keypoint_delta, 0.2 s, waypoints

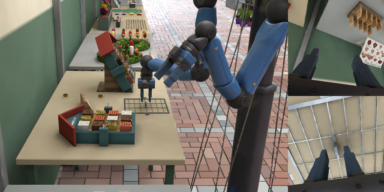R 29 754 1882, 0 100 0, -100 0 -7, 34. L 77 391 1172, -65 71 -27, 38 0 -92, 72. Base. Camera 797, 1 36 93, 100 -2 0

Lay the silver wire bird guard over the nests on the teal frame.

R500515501485501499513500501 L500500500500500500500500500 B500500500
